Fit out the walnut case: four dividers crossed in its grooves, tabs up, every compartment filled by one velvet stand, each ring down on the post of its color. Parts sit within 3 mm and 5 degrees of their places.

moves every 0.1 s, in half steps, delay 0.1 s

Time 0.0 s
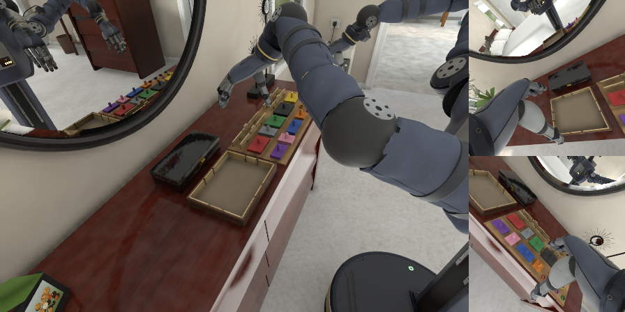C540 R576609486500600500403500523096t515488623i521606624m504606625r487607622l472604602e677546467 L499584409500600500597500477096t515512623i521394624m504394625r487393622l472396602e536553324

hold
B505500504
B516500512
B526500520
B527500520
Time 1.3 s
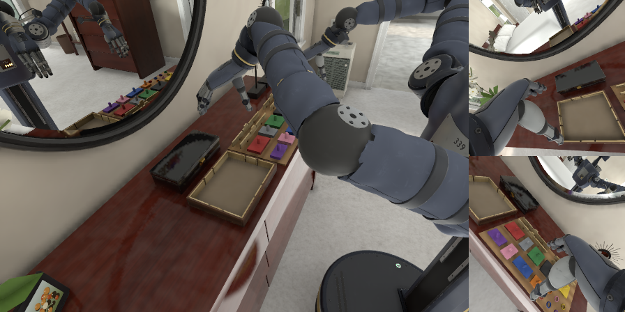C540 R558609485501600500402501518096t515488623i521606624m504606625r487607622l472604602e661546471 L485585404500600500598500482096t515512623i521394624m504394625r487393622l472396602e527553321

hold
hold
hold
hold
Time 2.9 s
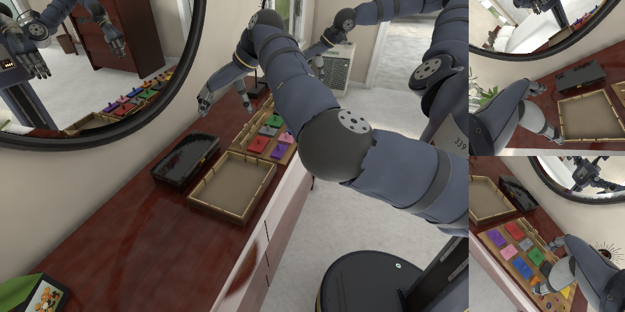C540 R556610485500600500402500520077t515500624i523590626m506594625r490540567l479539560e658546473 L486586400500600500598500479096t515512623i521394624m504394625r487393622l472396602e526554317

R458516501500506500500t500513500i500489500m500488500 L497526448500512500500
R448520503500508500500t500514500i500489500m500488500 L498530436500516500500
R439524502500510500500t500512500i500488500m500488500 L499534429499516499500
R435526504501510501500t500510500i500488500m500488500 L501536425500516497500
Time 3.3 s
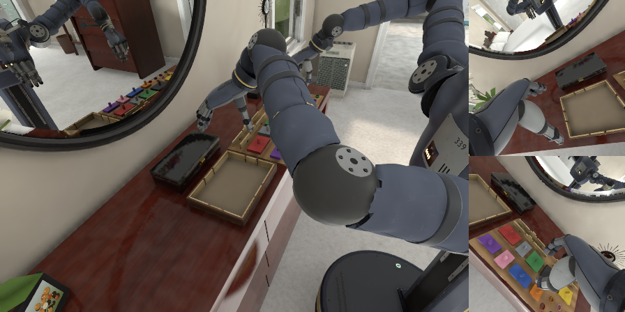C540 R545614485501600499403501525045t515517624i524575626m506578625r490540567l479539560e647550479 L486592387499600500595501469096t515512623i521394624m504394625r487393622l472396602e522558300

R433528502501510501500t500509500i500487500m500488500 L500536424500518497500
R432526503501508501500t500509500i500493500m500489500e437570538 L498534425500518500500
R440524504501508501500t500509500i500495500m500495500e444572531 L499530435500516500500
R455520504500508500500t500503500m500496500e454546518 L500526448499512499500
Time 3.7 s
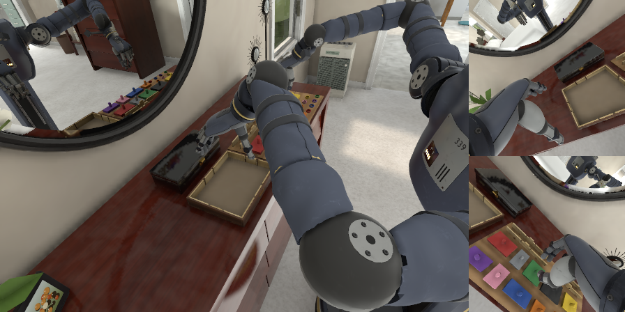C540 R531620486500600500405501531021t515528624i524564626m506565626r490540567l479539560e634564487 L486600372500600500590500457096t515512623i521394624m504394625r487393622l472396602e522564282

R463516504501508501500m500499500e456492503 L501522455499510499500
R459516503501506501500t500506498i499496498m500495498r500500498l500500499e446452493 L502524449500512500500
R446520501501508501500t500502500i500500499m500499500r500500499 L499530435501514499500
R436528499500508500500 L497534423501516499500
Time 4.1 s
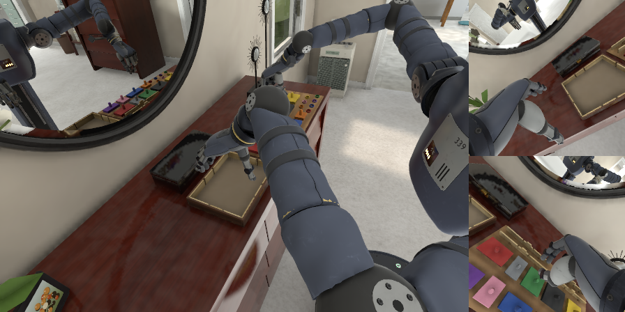C540 R522624488501600500407500537014t515532624i523560624m506561625r490540565l479539559e623557486 L486605360500600500586500449096t515512623i521394624m504394625r487393622l472396602e524569269

R436532499500508500500m500502501 L497536423500518500500
R439534502500508503500i500501501 L498536425500518500500
R446534504500508503500 L501536425499518499500
R449536504500508500500 L501534425500518500500
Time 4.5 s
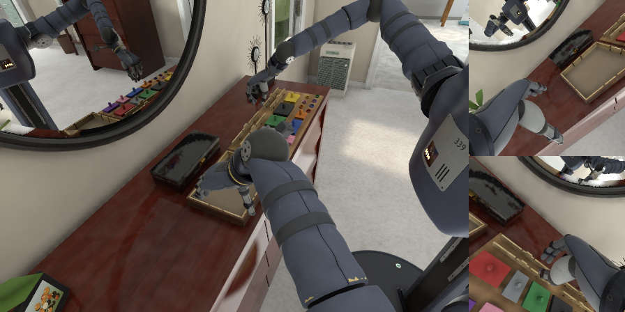C540 R509632488501600500409501543017t515531624i524563626m506563626r490540566l479539559e605551483 L486613344500600500578500438096t515512623i521394624m504394625r487393622l472396602e531576253

R450536503500508500500 L500534424500518500500
R456540503501508501500 L498536425500518500500
R463542502 L499534429500516500500
R473542503501504501500 L501528439499514499500
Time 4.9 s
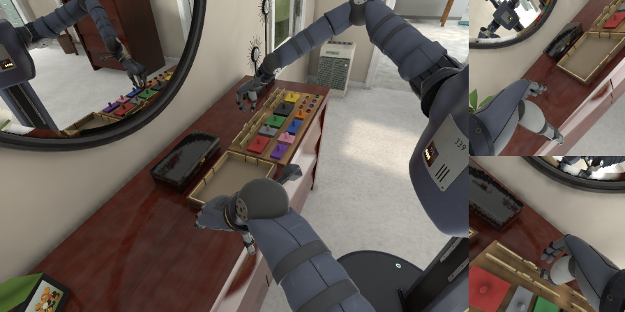C540 R499640488501600500412501547017t515531624i524563626m506563626r490540566l479539559e591553479 L486621328499600500569501428096t515512623i521394624m504394625r487393622l472396602e541581240

R483538502 L500524450499512499500
R491532503e487508495 L500518465500508500500e523490478
R496522501e490510498 L502514476500506500500e519456485
R500514500 L502506484e513450491
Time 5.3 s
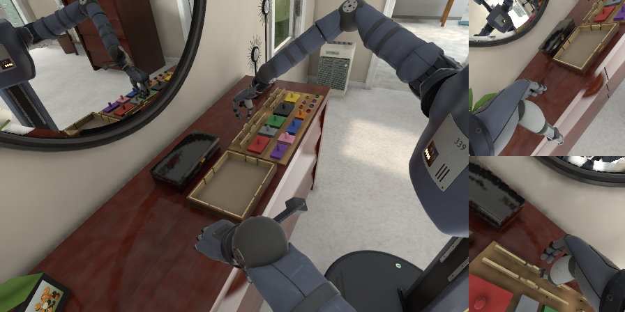C540 R496647488500600500412500548017t515531624i524563626m506563626r490540566l479539559e586556477 L486625319500600500564500423096t515512623i521394624m504394625r487393622l472396602e546578235

Le507470496
hold
hold
L500500500
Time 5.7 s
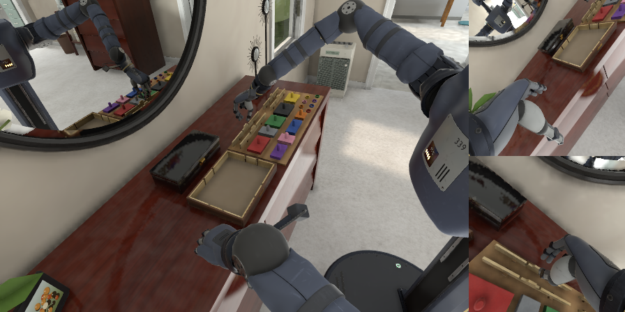C540 R496648488500600500412500548017t515531624i524563626m506563626r490540566l479539559e586556477 L486625318500600500564500423096t515512623i521394624m504394625r487393622l472396602e547574235

R501506501
R503518503499502501500
R501530504
R501534504500500503500 L500500500
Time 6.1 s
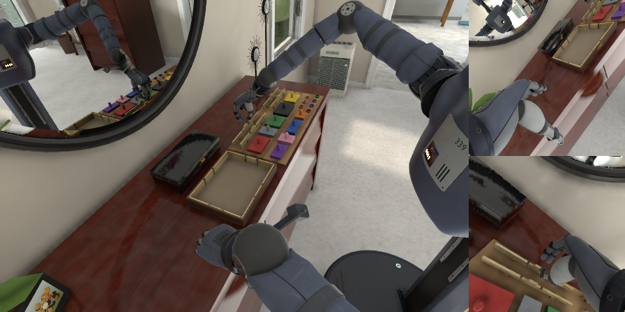C540 R497652489500600500413500549017t515531624i524563626m506563626r490540566l479539559e585558478 L486625318500600500564500423096t515512623i521394624m504394625r487393622l472396602e547574235

R501534501
R500528500
R500518500
R500508500
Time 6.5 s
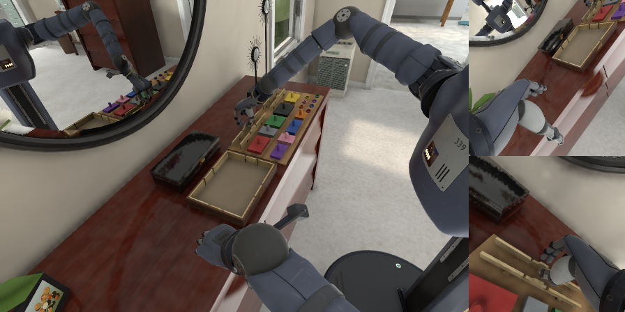C540 R497658489499600500413499549017t515531624i524563626m506563626r490540566l479539559e583561478 L486626318500600500564500423096t515512623i521394624m504394625r487393622l472396602e547574235

hold
hold
Rt500505500i500494500m500494500
hold
Rt500505500i500493500m500494500
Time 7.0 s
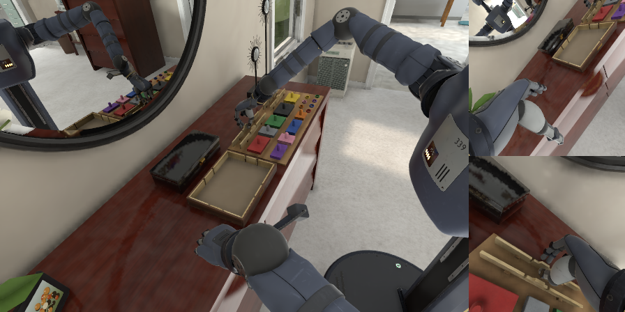C540 R497658489499600500413499549012t515533625i524560626m506560626r490540566l479539559e583562478 L486626318500600500564500423096t515512623i521394624m504394625r487393622l472396602e547574235

Rt500505500i500493500m500494500
Rt500505500i500493500m500494500
Rt500501500i500496499m500497499
Rt500505498i499496498
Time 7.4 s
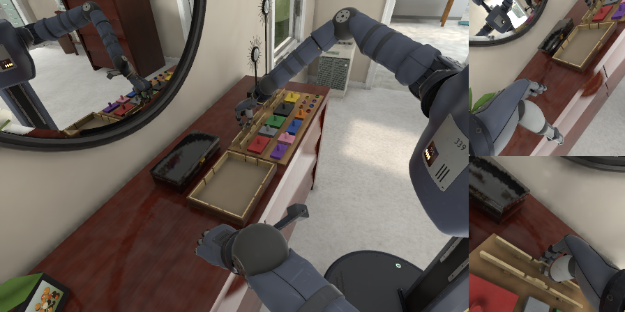C540 R497658489499600500413499549002t515536625i524553627m506554626r490540566l479539559e583561478 L486626318500600500564500423096t515512623i521394624m504394625r487393622l472396602e547574235

Rt501511496i499497498m500498498r500500497l500500498
Rt501513496m500498498l501500497
Rt501511497i499499499r500500497
Rt501510497i499499499r500500497l501501497
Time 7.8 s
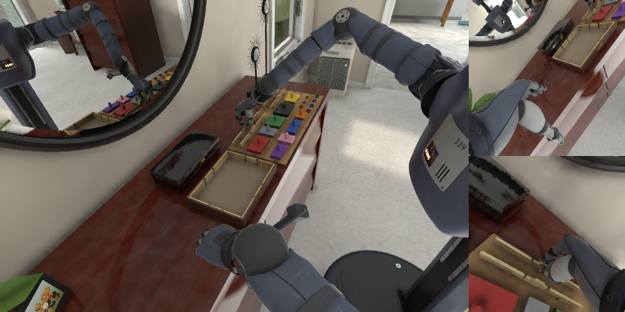C540 R497658489499600500413499549001t515536625i524551626m506553624r490540563l479539557e583562478 L486626318500600500564500423096t515512623i521394624m504394625r487393622l472396602e547574235

hold
Ri500498499r500500497l500500498
R500494500r500500497l500500498
R500484500
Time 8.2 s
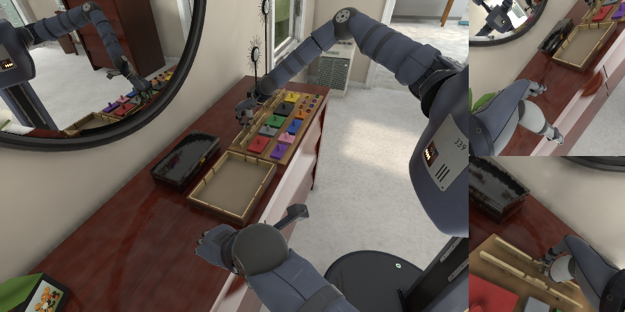C540 R497658489499600500413499549001t515536625i524551626m506553624r491540560l479540554e583561478 L486626318500600500564500423096t515512623i521394624m504394625r487393622l472396602e547574235

R503466500
R506446497r499501499l500501499
R523436492
R553444483
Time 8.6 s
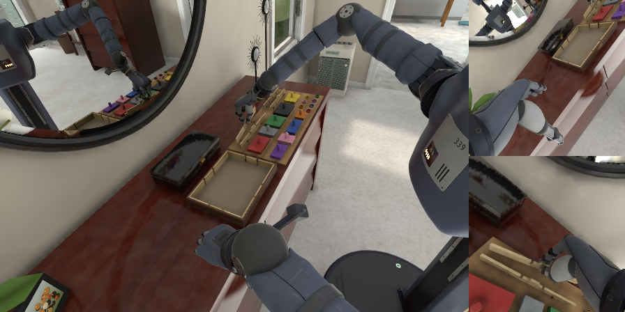C540 R498649489499600500413499549001t514536625i524551626m506554625r490540558l479540552e589556479 L486626318500600500564500423096t515512623i521394624m504394625r487393622l472396602e547574235

R579456476t503510497i500500499r500501499l500501499
R594470469
R593480468
R582486470i500500499r500502499
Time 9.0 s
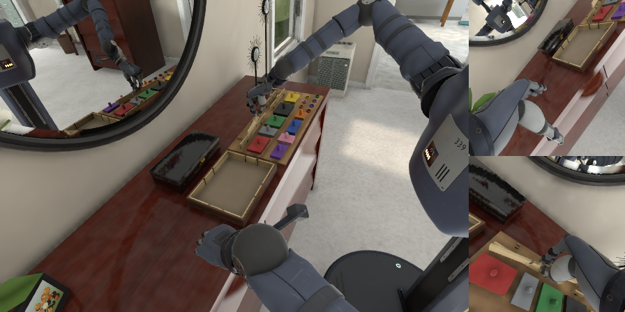C540 R515640483498600500413498549001t514536625i524551626m506554625r490541557l478542551e610555485 L486626318500600500564500423096t515512623i521394624m504394625r487393622l472396602e547574235

R564490475
R546494485e548520507
R527498491e528510504
R511500495
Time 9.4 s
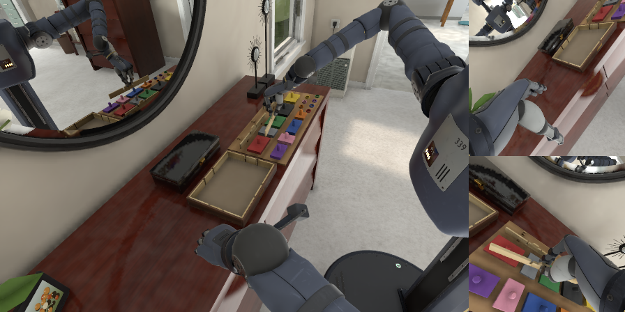C540 R527638479498600500413498549001t514536625i524551626m506554625r490543556l478542551e622561487 L486625318500600500564500423096t515512623i521394624m504394625r487393622l472396602e547574235

hold
hold
hold
R501498501
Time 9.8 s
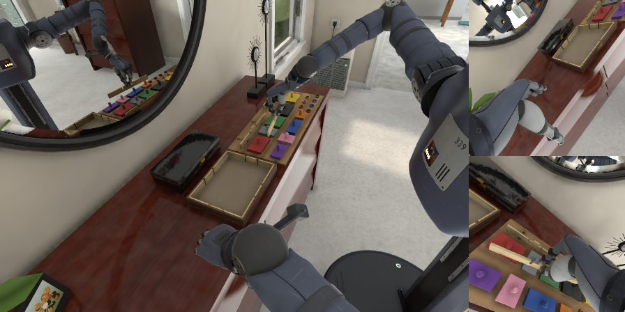C540 R528639478499600500413499549001t514536625i524551626m506554625r490543556l478542551e623561487 L486626318500600500564500423096t515512623i521394624m504394625r487393622l472396602e547574235

R503498506500502500500
R508498512501506501500
R514498517503508500500e525528506
R518500519503508500500e528540507
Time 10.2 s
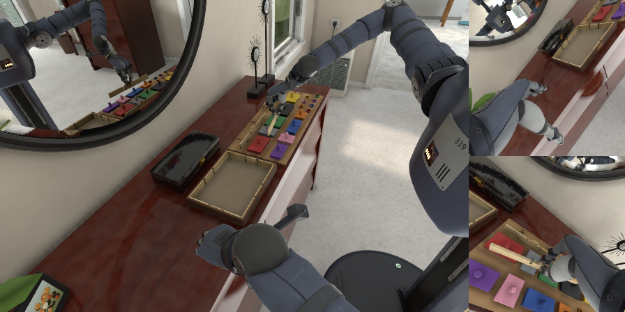C540 R529638480498600501414498551001t514536625i524551626m506554625r490543556l478542551e626564488 L486626318500600500564500423096t515512623i521394624m504394625r487393622l472396602e547574235

R519502518501508501500e534552507
R518504513500508500500e534566507
R513508505499508499500t504510497i500500499e521576505
R506512495499506499500
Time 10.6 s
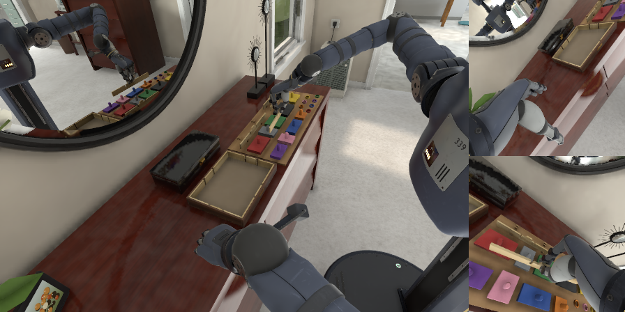C540 R533639483498600501417498556001t515536625i524551626m506554625r490543556l478542551e632577489 L486625318500600500564500423096t515512623i521394624m504394625r487393622l472396602e547574235

R498512480499504499500
R487508468499500499500e485596495
R477502455499496499500
R473498451500494500500
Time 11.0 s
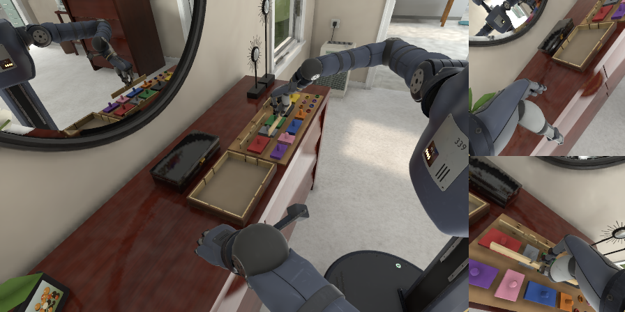C540 R531641479499600500418499557001t515536625i524551626m506554625r490543556l478542551e629596488 L486625318500600500564500423096t515512623i521394624m504394625r487393622l472396602e547574235

R469494447500492500500
R469488449500490500500
R472486452500490500500
R477488461501492501500
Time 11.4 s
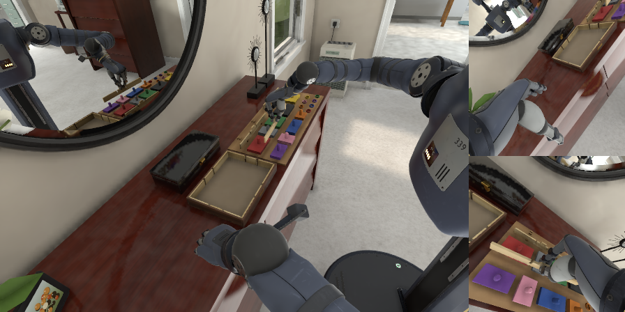C540 R525639467499600500415499552001t515536625i524551626m506554625r490543556l478542551e618609485 L486626318500600500564500423096t515512623i521394624m504394625r487393622l472396602e547574235

R484490471501494501500
R492494486
hold
R500500500
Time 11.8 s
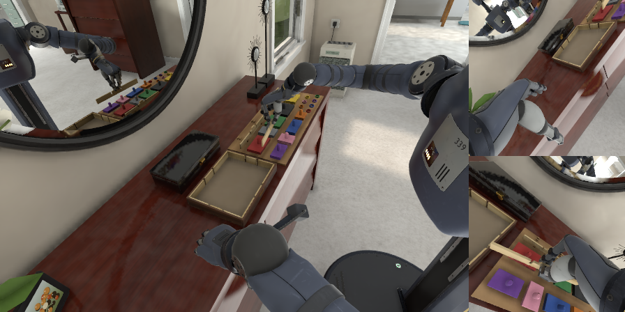C540 R522637462499600500413499549001t515536625i524551626m506554625r490543556l478542551e614612484 L486626318500600500564500423096t515512623i521394624m504394625r487393622l472396602e547574235

hold
hold
R492500488
R480504475
R466508461
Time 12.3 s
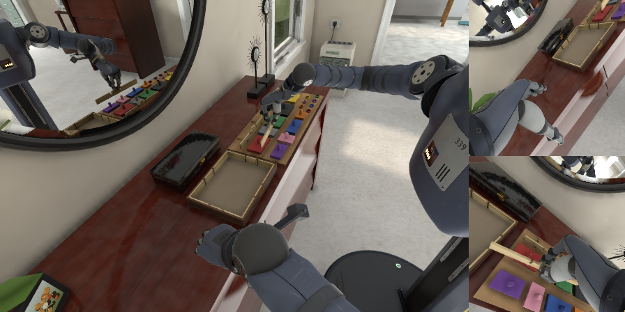C540 R520638460499600500413499549001t515536625i524551626m506554625r490543556l478542551e611614483 L486625318500600500564500423096t515512623i521394624m504394625r487393622l472396602e547574235

R455510446500502500500
R444512432
R437514422501502499500
R435514419e407524445
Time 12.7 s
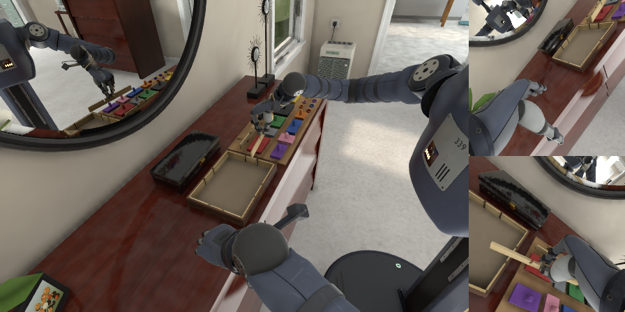C540 R508640446499600500413499550001t515536625i524551626m506554625r490543556l478542551e594623473 L486625318500600500564500423096t515512623i521394624m504394625r487393622l472396602e547574235

R433514417500502500500
R433514417500504500500
R433514417
R433514420500502500500
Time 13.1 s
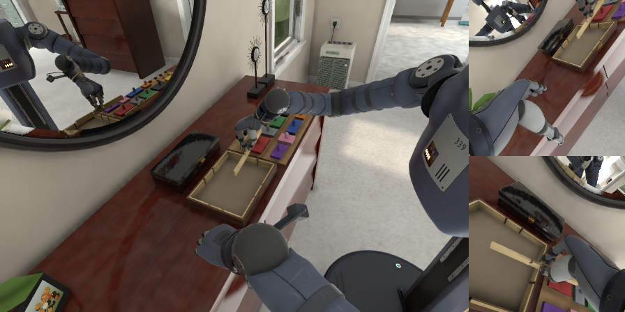C540 R494644428500600501414500552001t515536625i524551626m506554625r490543556l478542551e576626459 L486626318500600500564500423096t515512623i521394624m504394625r487393622l472396602e547574235

R436514423
R443512430
R454510442501502501500
R467508459
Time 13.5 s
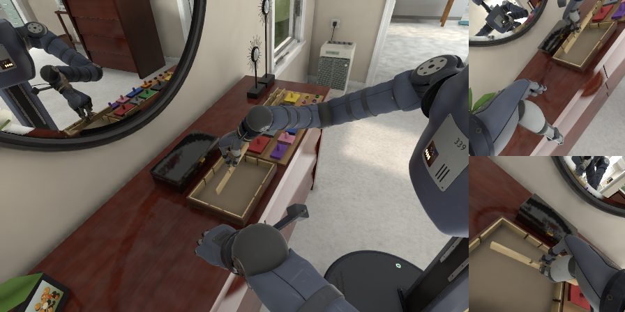C540 R481646413501600501415500553001t515536625i524551626m506554625r490543556l478542551e563626445 L486626318500600500564500423096t515512623i521394624m504394625r487393622l472396602e547574235

R480506472
R489502488t503511496m500497499
R497500497
hold
